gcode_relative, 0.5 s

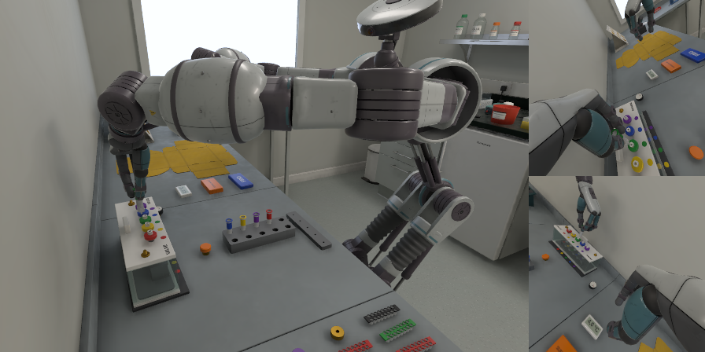R 800 -101 244, 0 0 -100, 82 57 0, 21, tips 21 29 153, 22 87 155, 9 55 93. L 891 309 211, 0 5 -100, -50 87 5, 2, tips 21 -47 153, 35 -69 155, 9 -70 154. Base. Camera 704 1021 544, -15 -90 -40, -99 16 1

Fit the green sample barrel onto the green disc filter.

T1 G91 G1 X0.0 Y0.0 Z0.0 A0.0 B0.0 C0.0 S21.3
T2 G91 G1 X-3.5 Y-1.3 Z-5.8 A0.0 B0.0 C0.0 S0.0
